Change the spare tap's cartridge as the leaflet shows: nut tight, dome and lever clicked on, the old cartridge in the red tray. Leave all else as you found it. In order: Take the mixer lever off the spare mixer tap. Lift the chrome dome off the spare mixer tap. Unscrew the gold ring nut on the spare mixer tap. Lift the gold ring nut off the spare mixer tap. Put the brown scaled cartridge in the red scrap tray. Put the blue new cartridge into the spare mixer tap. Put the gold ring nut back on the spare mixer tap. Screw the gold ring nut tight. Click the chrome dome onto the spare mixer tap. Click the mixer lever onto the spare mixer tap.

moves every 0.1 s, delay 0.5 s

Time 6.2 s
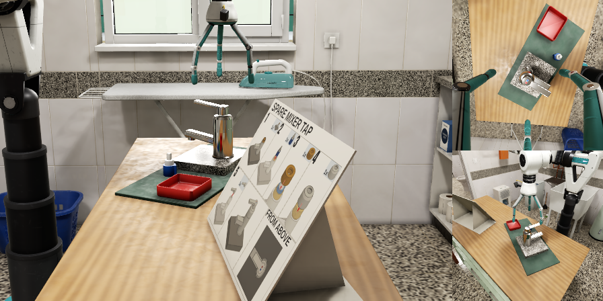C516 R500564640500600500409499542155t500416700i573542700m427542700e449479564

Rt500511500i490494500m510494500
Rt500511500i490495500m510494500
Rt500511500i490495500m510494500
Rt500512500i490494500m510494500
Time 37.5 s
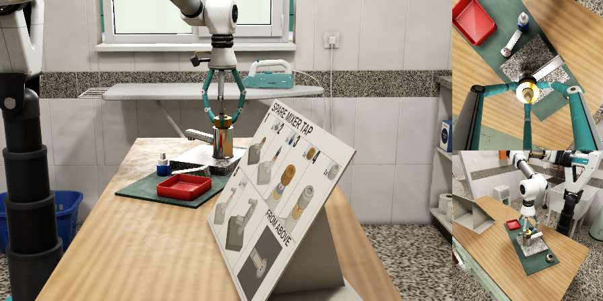C516 R501592640500600500497500600043t500472699i524514699m476513700e451489567

R498498501500424500500
R498498501500424500500
R498498501500424500500e500506498
R499498500500423499500
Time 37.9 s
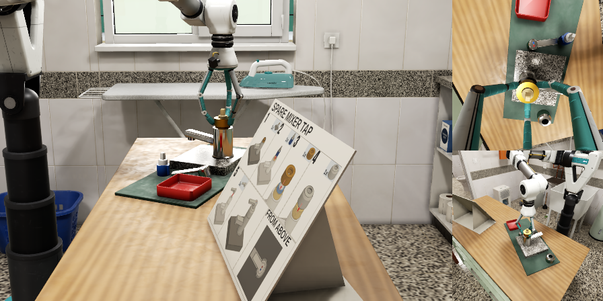C516 R500592640500600500425500566043t500472699i524514699m476513699e452491567

R499498500500427499500e500501499
R499498501500446499500
R499498501500468500500
hold
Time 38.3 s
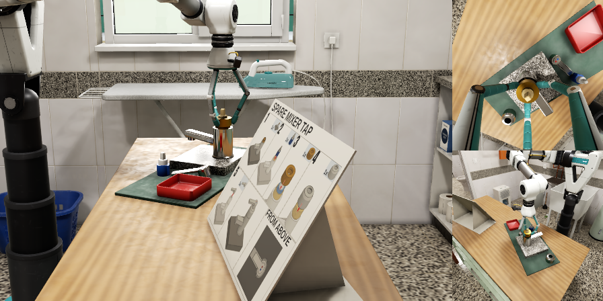C516 R500592640500600500400500490043t500472699i525514699m477513699e452492567

Ri475485491
hold
hold
R499498501500502499500t500514496i481488494m519490493
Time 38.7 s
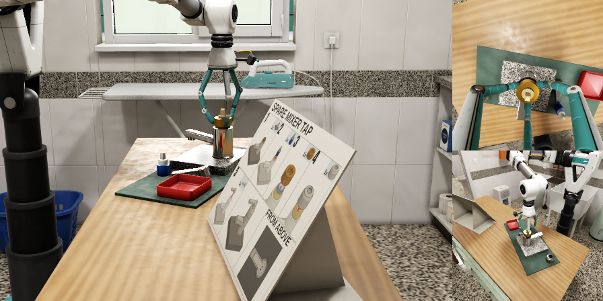C516 R500592640500600500435500424043t500472699i525514699m477514699e451493566

R499498501500504499500t500505499i494496498m507496498
R499498501500506500500t500499500i501500500m499500500
R499498501500510500500t500499500i501501500m499500500
R499499501500527500500t500498500i501501500m498500500
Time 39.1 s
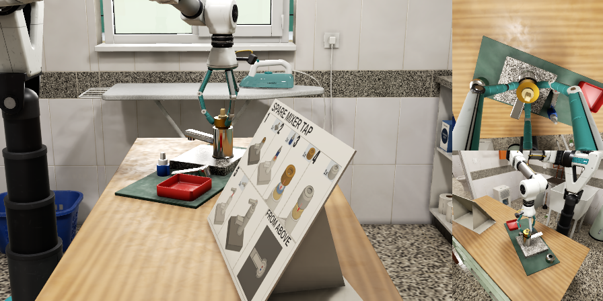C516 R500591640500600500445500417043t500472699i524514699m477514699e452493566

R499499501500547500500t500498500i501501500m498501500
R499499501500563500500t500496500i503502500m497502500e500497501
R499499501500571500500t500498500m496502500
R499499501499574500500t500498500
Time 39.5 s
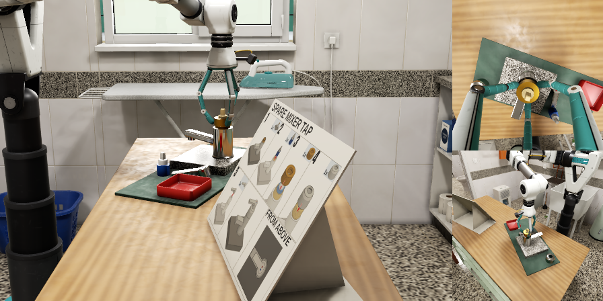C516 R500591640500600500442500419047t500471699i526515699m475515700e451493566

R498499501500575500500e500496501
R499499501500576500500
R499499501500576500500e500495502
R499499501500576500500
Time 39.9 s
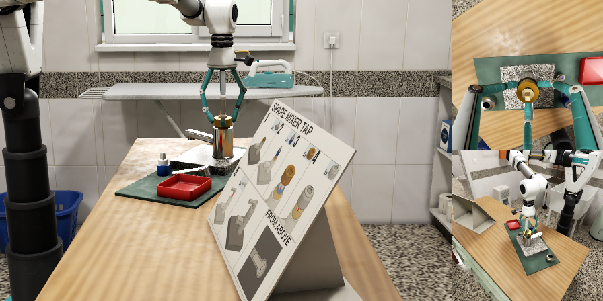C516 R500591640500600500411500455053t500467699i529517699m472516700e451493566

R499499501500575500500e500495502
R499499501500575500500
R499499501500575500500e500495502
R498499502500576501500
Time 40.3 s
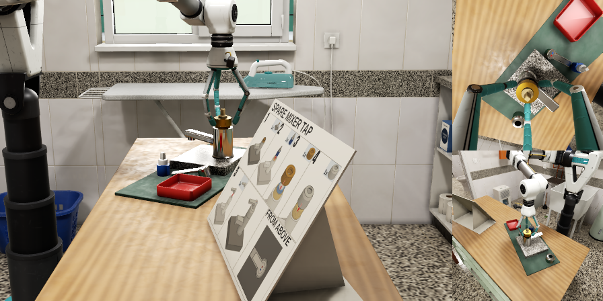C516 R500591640500600500405500533056t500466699i530517699m470517700e451492567

R499499502500576500500e500494503
R499499501500576500500
R499499501500575500500e500493503
R499498501500575500500
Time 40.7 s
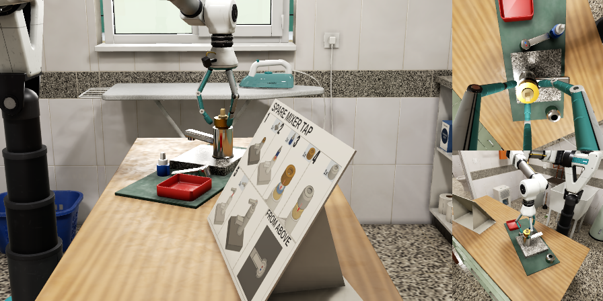C516 R500591640500600500458500591056t500466699i530517699m470517700e451490567

R499498501500575500500e500493503
R499499501500576500500
R499499501500576500500e500492504
R499499501500576500500
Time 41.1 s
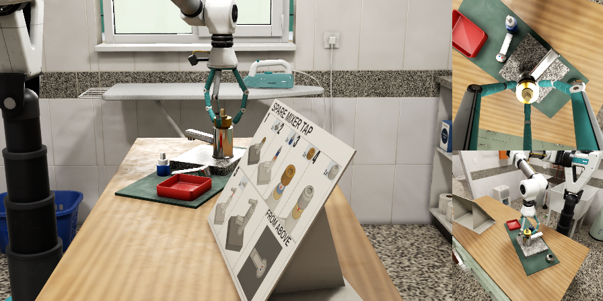C516 R500591640500600500537500593056t500466699i530517699m470517700e452488568

R499499501500575500500e499490504
R498499501500575500500
R498499501500575500500e499489505
R498499501500575500500
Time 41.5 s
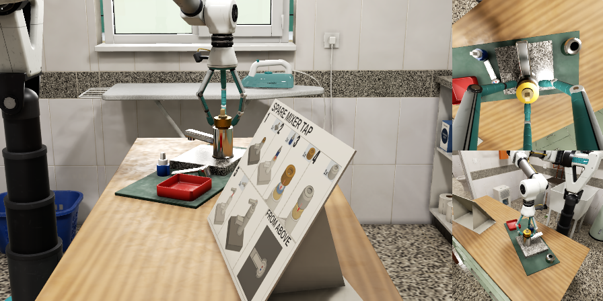C516 R500591640500600500593500538056t500466699i530517699m470517700e451486569

R499498501500576500500
R499499501500576500500e499489506
R499498501500572500500
R499498501500553500500
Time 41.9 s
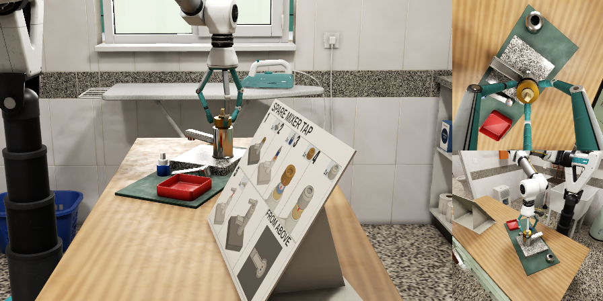C516 R500591640500600500591500459056t500466699i530517699m470517700e451483570

R499499501499531500500
hold
hold
hold
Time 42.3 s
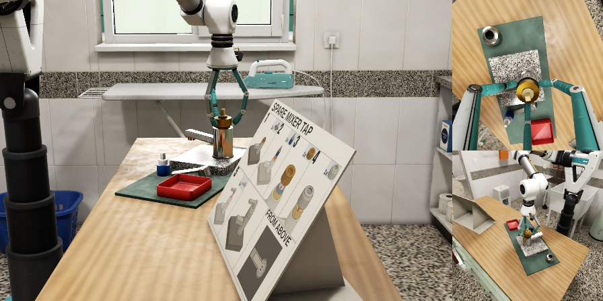C516 R500591640500600500533500406056t500466699i530517699m470517700e451480572

hold
Rt500502500i498499500m503499500
Rt500504500i496497500m505498500
Rm505497500
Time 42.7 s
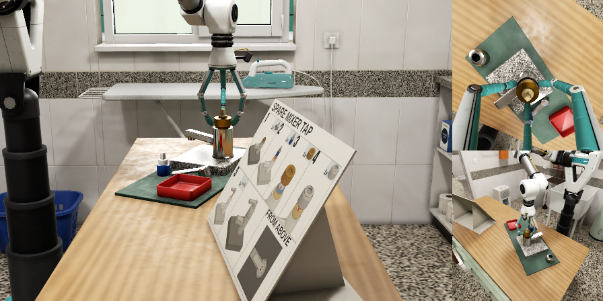C516 R500591640500600500498500400056t500466699i530517699m470517700e451478574

Rt500504500i496498500m504497500
Rt500504500i496498500m505497500
Rt500501500i498499499m502499499
Rt500507498i489494497m511494497
Rt500515496i480489494m520488493
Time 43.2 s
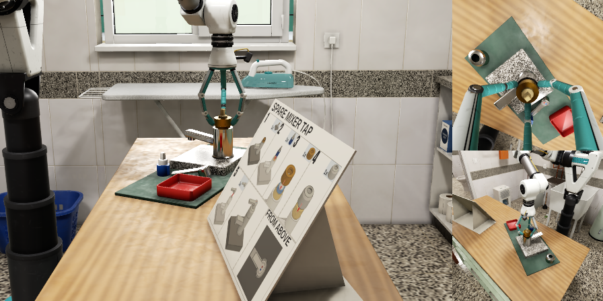C516 R500591640500600500497500400049t500469699i527515699m473516700e451478574

R499499501500496500500t500519494i475486491m525485491
R498499501500477500500i476486492
R498498501500455500500t500518495e501510494
R498498501500437500500i477485492m525486491
R498498501500429500500e501512493
R498498501501425500500
R499498501501424500500e500510493
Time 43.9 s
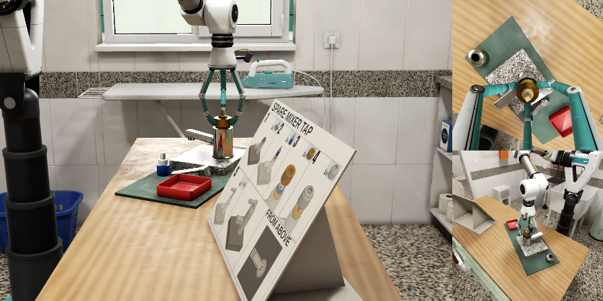C516 R500591640500600500499500400043t500472698i524514699m476514699e451478574

R499498501500424500500
R499498501500424500500
R499498502500424500500e501511496
R499498501500423500500
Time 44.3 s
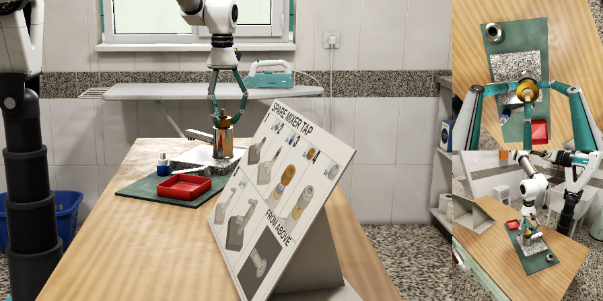C516 R500591640500600500558500419043t500472698i524514699m476514699e451481572

R498498501500423500500e500507496
R498498501500423500500
R498498501500423500500
R499498501500423500500e501509498
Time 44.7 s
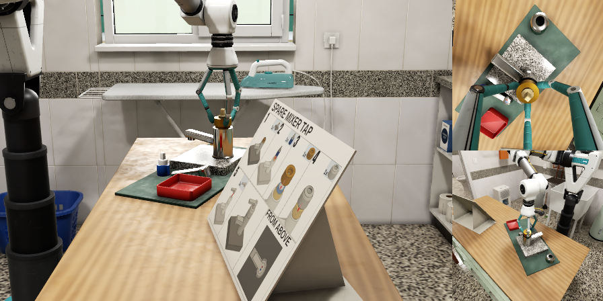C516 R500591640500600500599500486043t500472698i524514699m476514699e451484570

R498498501500424500500
R498498501500424500500t500517496m526487492e501505500
R498498501500424500500
R498498501500423500500
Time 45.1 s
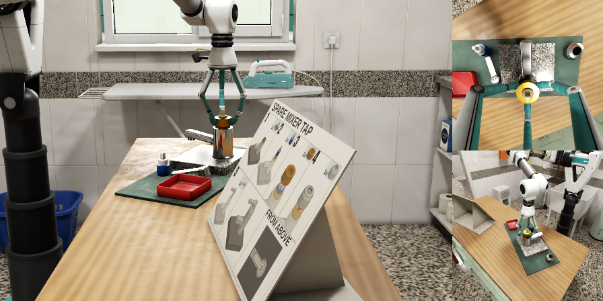C516 R500591640500600500577500563043t500472698i524514699m476514699e451486569

R498498501500423500500e500506498
R498499501500423500500
R498498501500423499500
R498498501500424499500e501507499
